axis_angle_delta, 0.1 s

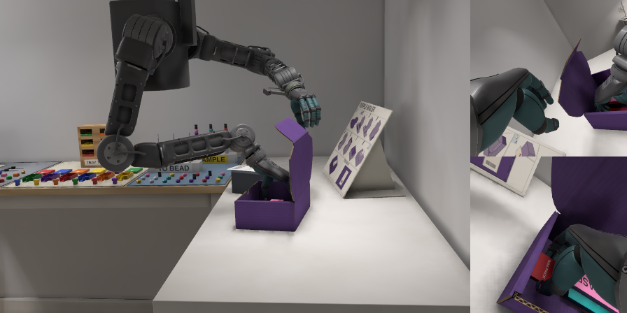R 386 -182 18, 0 0 -100, 99 -14 0, 47, tips 15 15 124, 21 76 125, 4 76 125, -12 77 121. L 462 -37 227, 17 -38 -91, -38 82 -42, 29, tips 15 -25 125, 21 -69 125, 4 -68 125, -13 -69 121. Base. Camera 497 -1681 422, -15 97 -17, 99 15 -5

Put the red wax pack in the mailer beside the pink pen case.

right position: 0.0 0.0 -0.1; rotation: -0.09 0.95 -0.30 0.1; gripper: 3.2; thumb: 0.1 1.2 -0.1; index: 0.0 -0.7 -0.1; middle: 0.0 -0.3 -0.1; ring: 0.0 -0.1 0.0
left position: 0.0 0.0 0.0; gripper: 2.9; thumb: 0.0 0.0 0.0; index: 0.0 0.0 0.0; middle: -0.1 0.0 0.0; ring: 0.0 0.0 0.0
